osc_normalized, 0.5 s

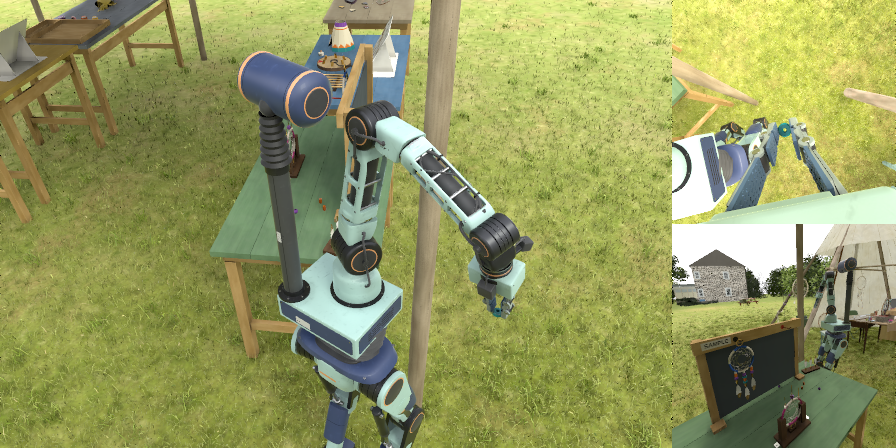R 48 -379 477, 34 -2 -94, -4 -100 1, 21. Base. Camera -780 -620 1360, 60 51 -62, 62 -79 -5

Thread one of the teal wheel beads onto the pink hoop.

[0.000, 0.000, 0.000, 0.000, 0.000, 0.000, 0.78, 0.005, -0.229, 0.153]
